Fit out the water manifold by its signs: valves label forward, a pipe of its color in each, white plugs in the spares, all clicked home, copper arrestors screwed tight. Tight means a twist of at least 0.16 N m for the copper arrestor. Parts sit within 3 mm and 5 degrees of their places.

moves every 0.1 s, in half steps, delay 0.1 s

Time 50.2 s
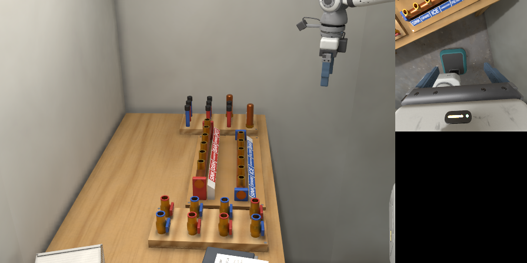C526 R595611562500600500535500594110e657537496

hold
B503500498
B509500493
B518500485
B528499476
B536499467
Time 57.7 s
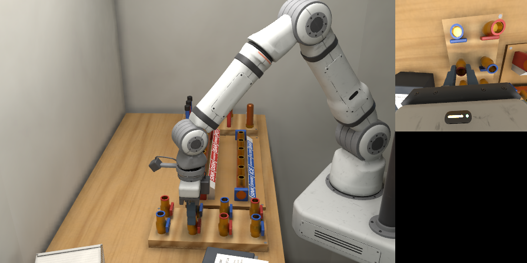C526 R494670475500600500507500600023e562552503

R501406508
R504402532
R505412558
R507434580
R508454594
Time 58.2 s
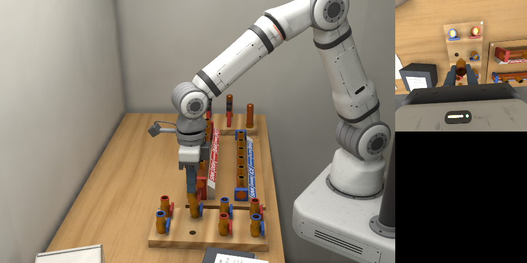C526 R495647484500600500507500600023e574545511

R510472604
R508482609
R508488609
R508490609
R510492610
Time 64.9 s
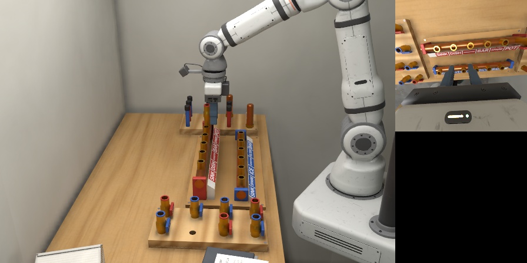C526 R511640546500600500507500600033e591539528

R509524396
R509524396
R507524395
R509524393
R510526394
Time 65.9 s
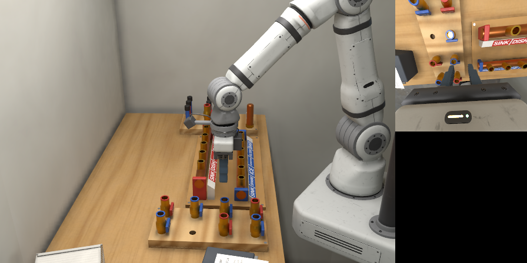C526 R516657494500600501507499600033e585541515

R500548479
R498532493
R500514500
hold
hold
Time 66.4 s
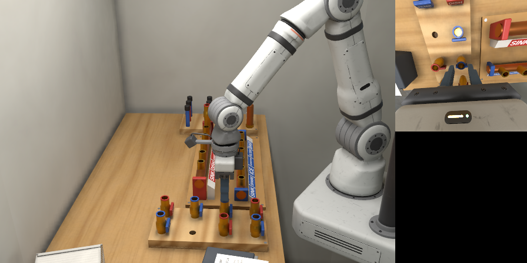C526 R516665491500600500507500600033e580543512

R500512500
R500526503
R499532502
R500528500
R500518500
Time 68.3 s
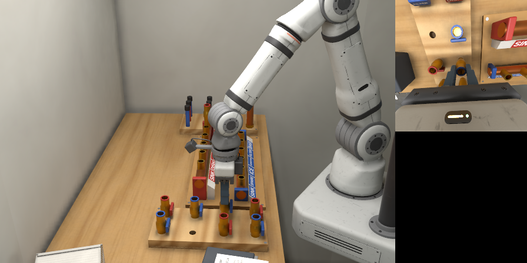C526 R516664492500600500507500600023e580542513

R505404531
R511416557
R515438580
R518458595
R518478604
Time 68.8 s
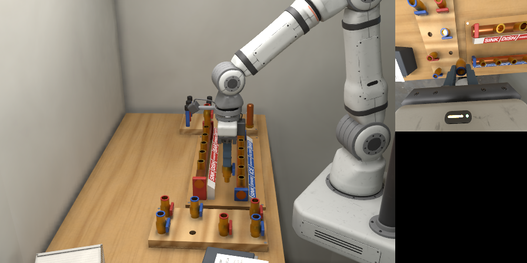C526 R519645508500600499507501600023e597538521

R518490607
R520498608
R521500609
R520500611
R518500609
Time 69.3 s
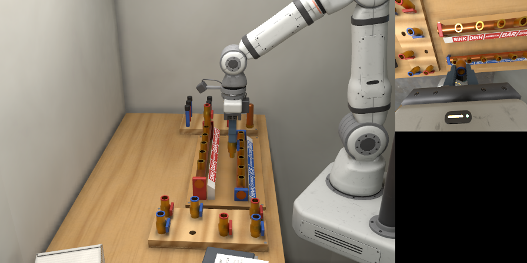C526 R524643536500600499507501600023e603537524

R520502608
R520502608
R518500609
R520500611
R520502611
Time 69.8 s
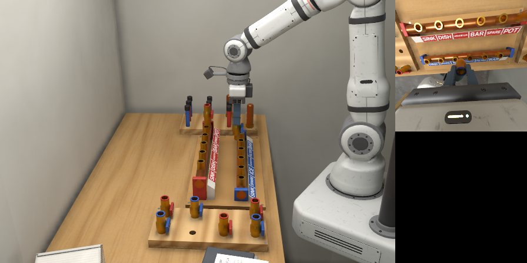C526 R529643565500600499507501600023e600538529

R520502608
R520502608
R518504607
R517512592
R512522572
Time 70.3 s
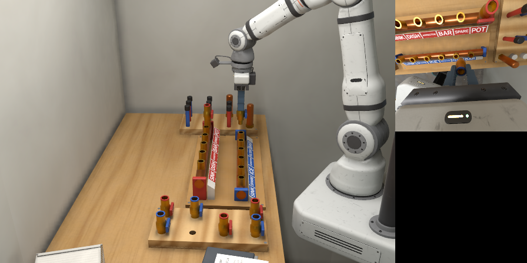C526 R534644592500600499507501600023e594540539

R507526541
R501524517
R500516503
hold
hold
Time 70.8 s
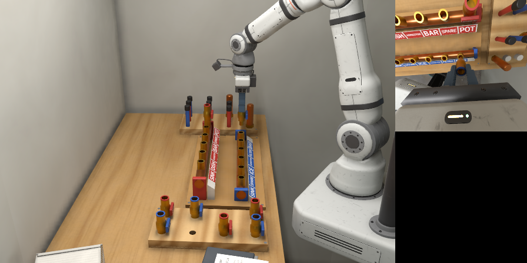C526 R535649597500600500507500600023e591541543

hold
R500514497
R498528496
R497532497
R498528499
R500524500
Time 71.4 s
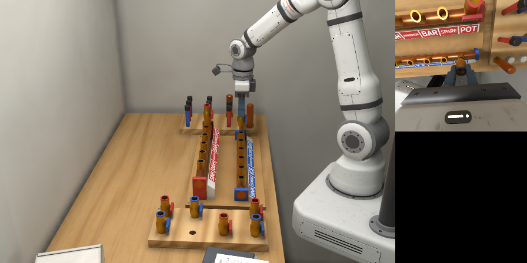C526 R535655597500600500507500600023e589542545

R501524498
R501522498
R501520498
R501522498
R501522498
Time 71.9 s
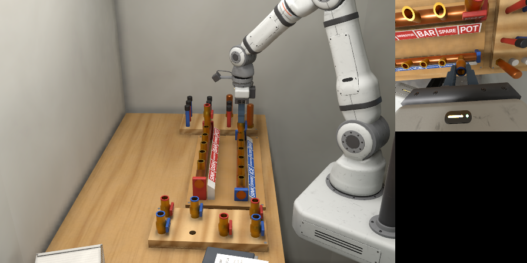C526 R535659597500600500507500600023e587543547

R500528500
R500532500
R500532500
hold
hold
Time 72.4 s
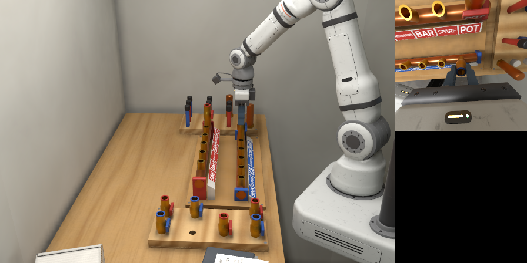C526 R535661597499600500507500600023e586543548

R501508498
R501496498
R501494498
hold
R501492498
hold
R501494498498500499510
hold
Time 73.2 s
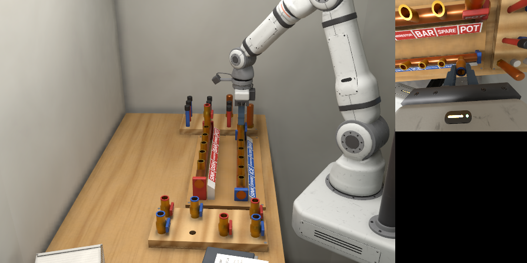C526 R535661597500600500507500600023e586543547

R501496498
R500498500
R499496502500500500500
R500480500
R501460498
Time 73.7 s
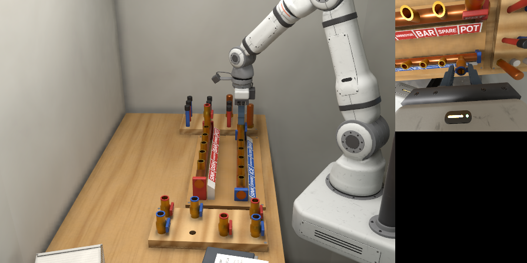C526 R535659597500600500507500600033e587543546

R498432493
R492414482
R479420455
R464442429
R455470412
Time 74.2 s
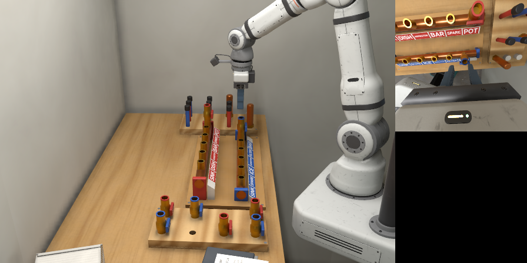C526 R531641590500600500507500600033e595539536

R453492405
R453508402
R450516403
R450520403
R450522403
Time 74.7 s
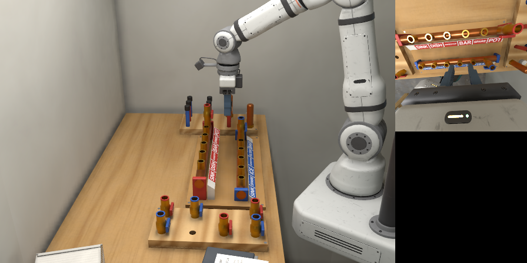C526 R519640565501600500507500600033e593539531

R451524401
R451524401
R451522404
R451522404
R450522403
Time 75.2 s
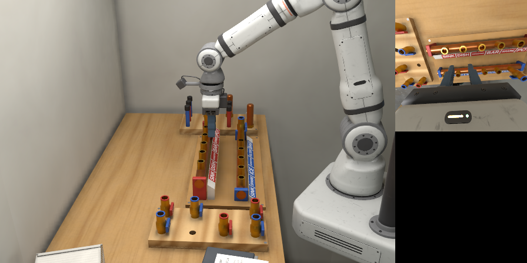C526 R506646539501600500507500600033e584541526

R450522403
R450522403
R453522402
R453522402
R451522404
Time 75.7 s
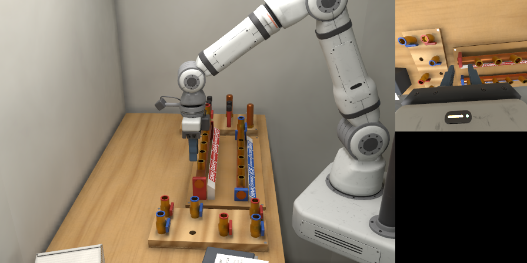C526 R493651513501600500507500600033e570546519

R451522404
R451520404
R451520404
R453522405
R461530420
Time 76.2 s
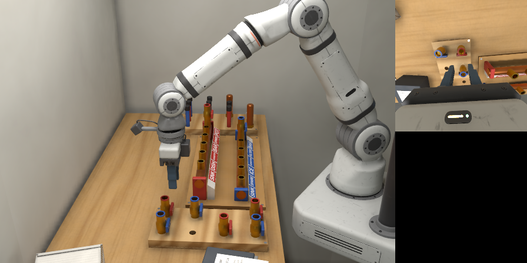C526 R480657488501600500507499600033e557555507

R471534440
R482532466
R492524488
R500514500
hold
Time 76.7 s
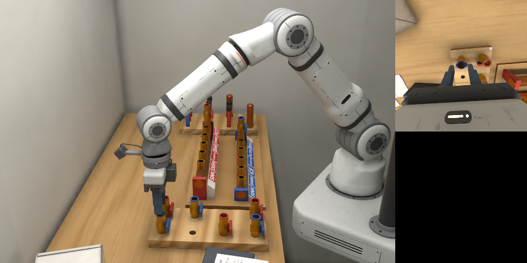C526 R474664477501600500507500600033e551560502

hold
hold
R500512500
R500524500
R500530500
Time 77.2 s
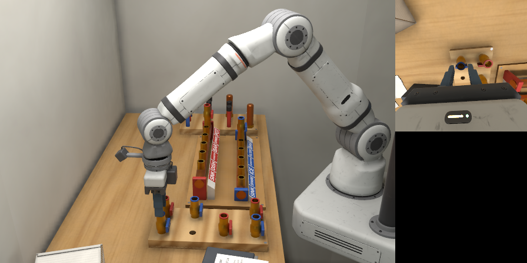C526 R475667477501600500507500600033e550561502

R500526500
R500518500
R500510500500500500492
R500506500
R500504500
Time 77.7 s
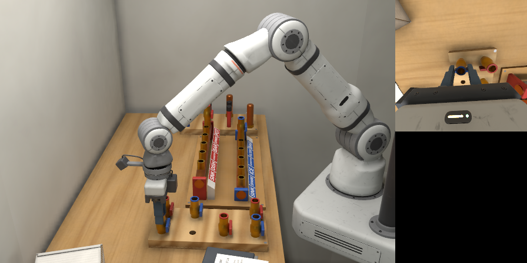C526 R474672477501600500507500600025e548563502

R500502500500500500492
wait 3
R500500500500500500492
hold
hold
R502484501
R502462501
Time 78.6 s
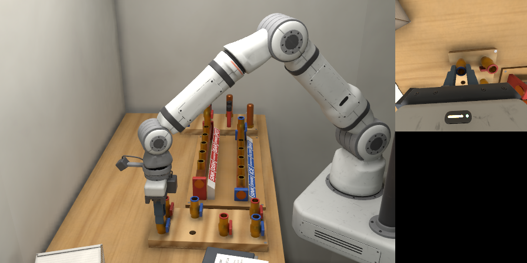C526 R474671477501600500507500600023e548562502

R503430505
R508408515
R521410537
R534424559
R543446578
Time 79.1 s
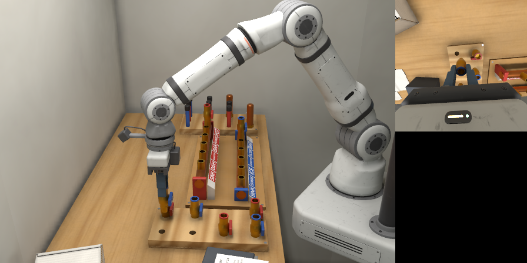C526 R479651484500600500507500600023e559553508

R548464588
R551480590
R553490592
R553496594
R553496594
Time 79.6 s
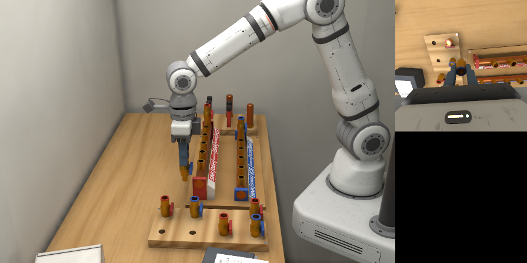C526 R492646508500600499507501600023e574544518

R553496594
R553496594
R553496594
R553496594
R553496594
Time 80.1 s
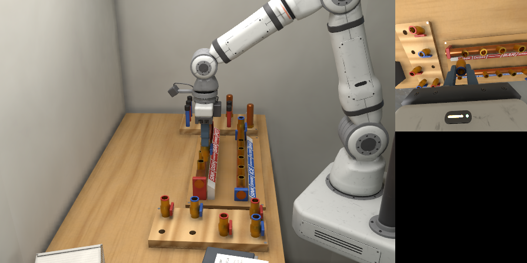C526 R506645533500600499507501600023e586540526

R553496594
R553496594
R553496597
R553498597
R552496596
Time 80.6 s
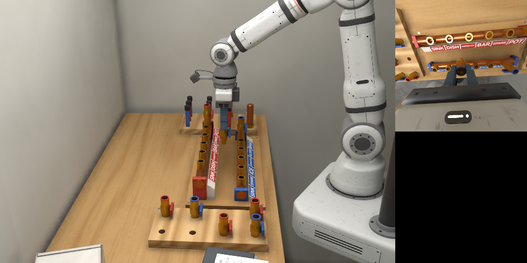C526 R521644559500600499507501600023e595538530

R553496594
R551498593
R544508581
R532518563
R519524536
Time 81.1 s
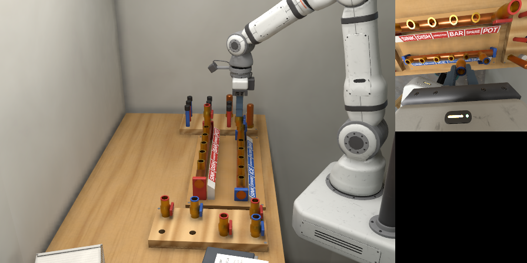C526 R533646580500600499507501600023e597539534

R507522514
R502514501
hold
hold
hold
R497514500
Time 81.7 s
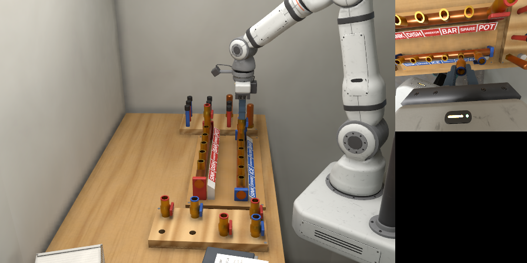C526 R534649582500600500507500600023e595539535

R496530499
R498534499
R500526500
R501522498
R500524500
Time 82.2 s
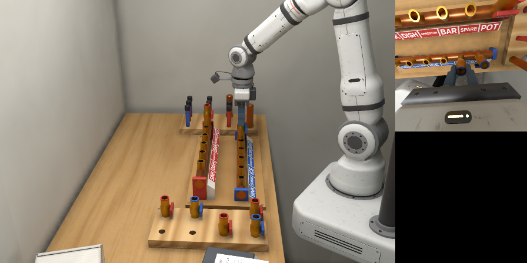C526 R533656582500600500507500600023e591540538

R500522500
R500520500
R500520500
R500522500
R500528500
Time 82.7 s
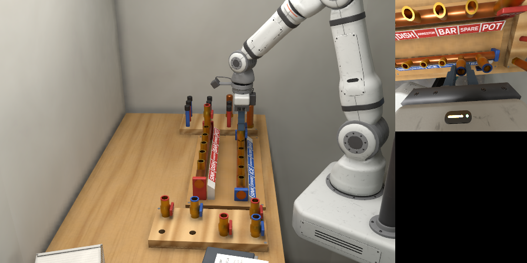C526 R533659582500600500507500600023e589541540

R501530498
R501528498
hold
hold
R501508498
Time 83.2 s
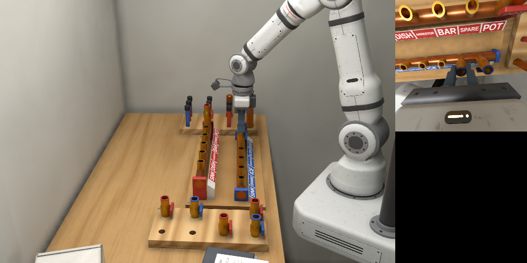C526 R533661582499600500507500600023e589541540

R501496498
R501494498
hold
hold
R501496498498500499510
hold
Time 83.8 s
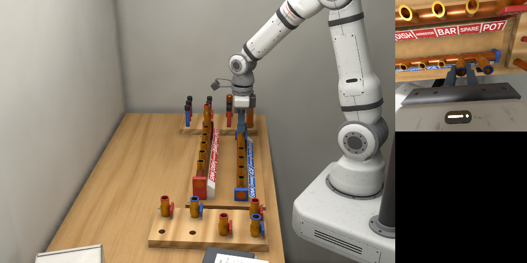C526 R533661582500600500507500600023e589541540

R501494498
R500490500
R500480500500500500500
R500462500
R499434492
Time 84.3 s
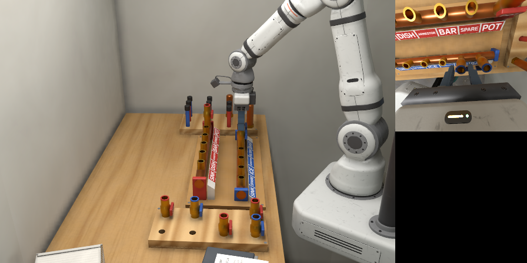C526 R533656582500600500507500600033e592540538

R496414480
R493422451
R486446422
R482474402
R480496395
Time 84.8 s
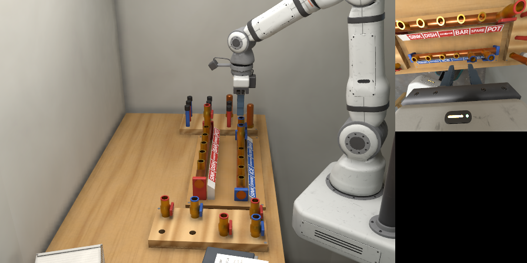C526 R531639566500600500507500600033e603537528

R482512393
R482520393
R482526393
R480526395
R480526395
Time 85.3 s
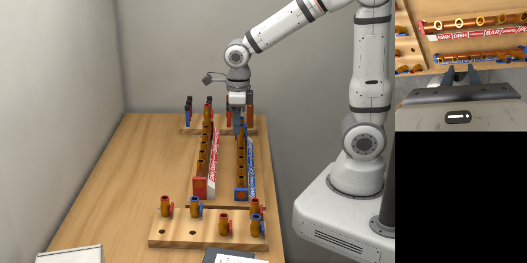C526 R526644539500600500507500600033e604537524

R482526393
R482526393
R482526393
R480526392
R480526392
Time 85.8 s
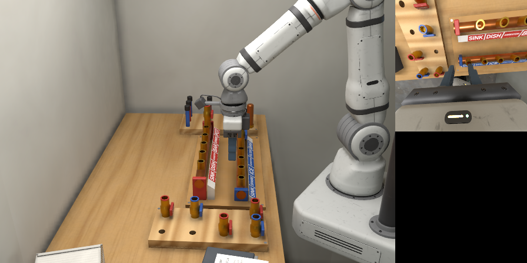C526 R521650511501600501507499600033e596538521

R480526395
R480528395
R482528393
R482528396
R484532412
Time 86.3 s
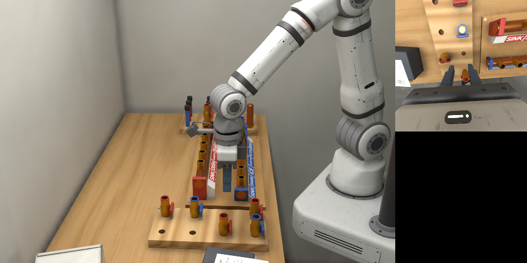C526 R516657483501600501507499600033e584542511

R487538433
R492536464
R498528487
R500514500
R500506500
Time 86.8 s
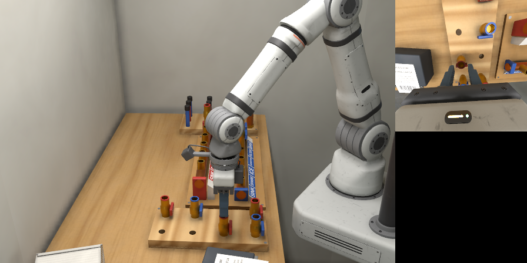C526 R515664474501600500507500600033e577545505

hold
hold
R500512500
R499526502
R499532502
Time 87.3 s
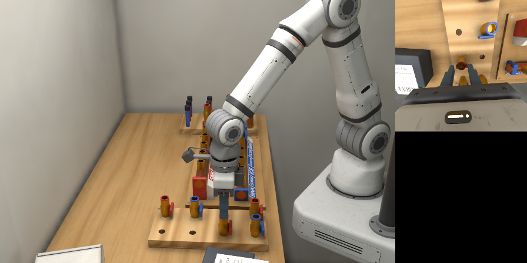C526 R514667474501600500507500600033e575546504

R500528500
R502518501
R500510500500500500492
R500506500
hold
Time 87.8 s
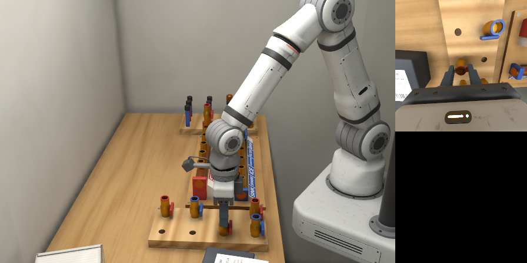C526 R514672474501600500507500600027e572547503

R500502500500500500492
hold
R500500500500500500492
hold
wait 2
R500482500
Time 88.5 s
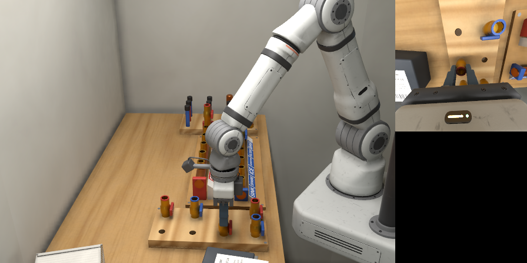C526 R514672474501600500507500600023e572547503

R500458503
R499426510
R498404520
R496406547
R492420573
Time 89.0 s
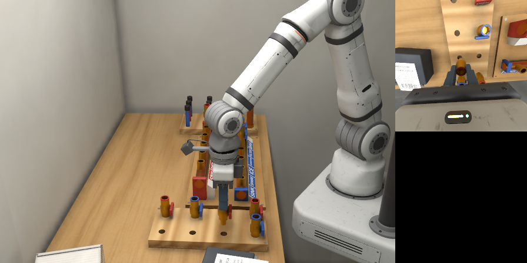C526 R514656477500600500507500600023e583542510

R489442594
R490460603
R489476610
R487482611
R488486614
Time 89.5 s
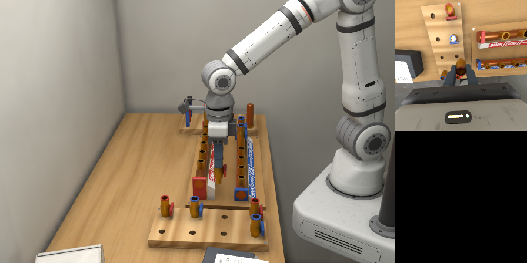C526 R511643503501600499507501600023e591539520

R488488614
R488488614
R488488614
R488490614
R488490614
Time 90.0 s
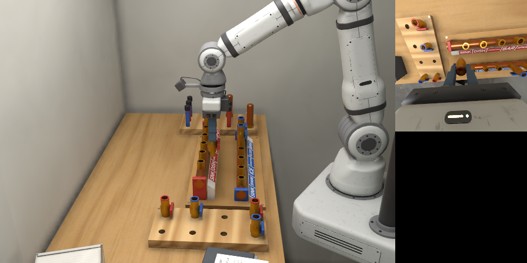C526 R508640533500600499507501600023e590539526

R486488613
R488488614
R488488614
R487492611
R488500599
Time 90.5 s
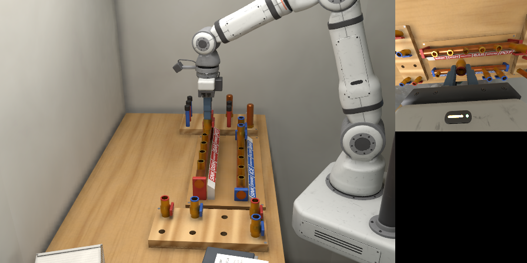C526 R505636563500600499507501600023e584541534

R491512580
R495520549
R497522519
R500516500
hold
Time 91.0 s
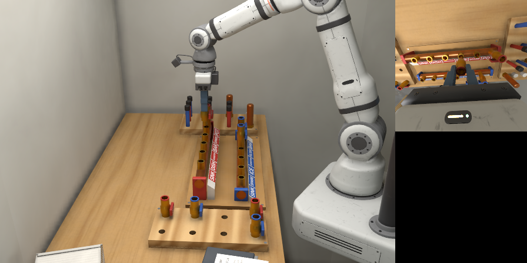C526 R503640577500600499507501600023e579544539

hold
hold
R500514500
R500528500
R500532500
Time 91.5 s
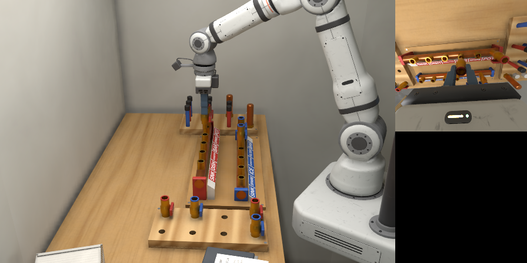C526 R503644577500600500507500600023e578544540

R500528500
R500524500
R500524500
R500520500
R501520498
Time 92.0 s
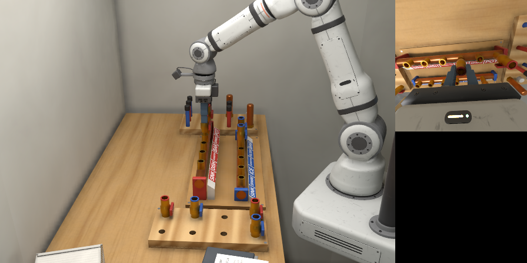C526 R503650577500600500507500600023e575545541

R500524500
R500524500
R500530500
R501536498
hold
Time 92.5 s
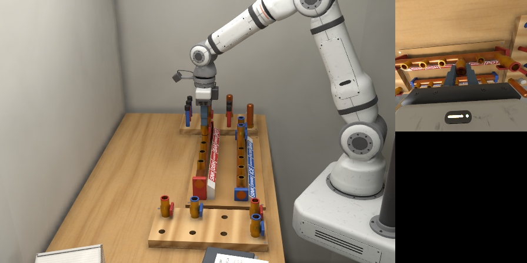C526 R503652577499600500507500600023e574546542

hold
hold
R501510498
R501496498
R501494498
R501492498
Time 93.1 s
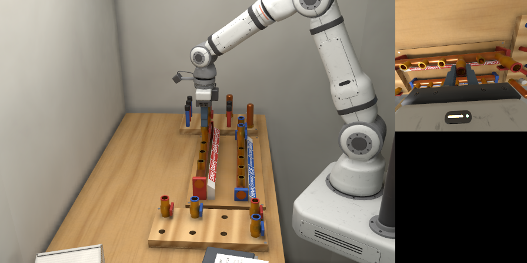C526 R503652577500600500507500600023e575546541

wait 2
R501494498500500500510
R501496498
R501494498
R500492500
R500480500
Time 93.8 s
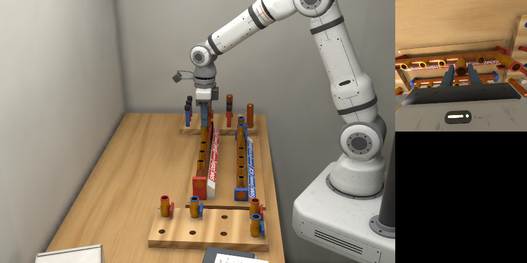C526 R503651577500600500507500600033e575546541

R501462498
R504434493
R507414480
R517424451
R525452420
